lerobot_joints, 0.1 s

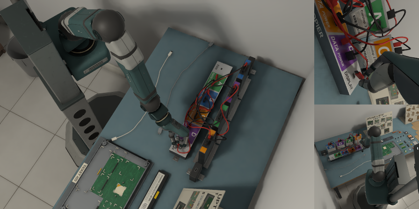R joints 79 45 119 -31 -39, 151 -542 65, -32 -34 -88, 65 -76 6, 0, tips 15 36 124, 17 52 125, 7 44 66. Torso joints 681. Base. Camera -121 -951 1431, 20 40 -89, 82 -57 -7
{"j1.pos": 79.5, "j2.pos": 44.5, "j3.pos": 119.1, "j4.pos": -31.5, "j5.pos": -38.9, "grip.pos": 0, "thumb_x.pos": 15.3, "thumb_y.pos": 36.1, "thumb_z.pos": 123.7, "index_x.pos": 16.6, "index_y.pos": 51.8, "index_z.pos": 124.8, "middle_x.pos": 6.5, "middle_y.pos": 43.9, "middle_z.pos": 66.1, "t1.pos": 681.0, "forward.pos": 0.0, "left.pos": 0.0, "turn_left.pos": 0.0}

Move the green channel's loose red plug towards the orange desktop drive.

{"j1.pos": 80.3, "j2.pos": 42.2, "j3.pos": 120.0, "j4.pos": -27.4, "j5.pos": -31.5, "grip.pos": 0, "thumb_x.pos": 15.2, "thumb_y.pos": 40.2, "thumb_z.pos": 122.5, "index_x.pos": 17.1, "index_y.pos": 48.3, "index_z.pos": 123.6, "middle_x.pos": 6.5, "middle_y.pos": 43.9, "middle_z.pos": 66.7, "t1.pos": 681.0, "forward.pos": 0.2, "left.pos": 0.0, "turn_left.pos": 0.0}
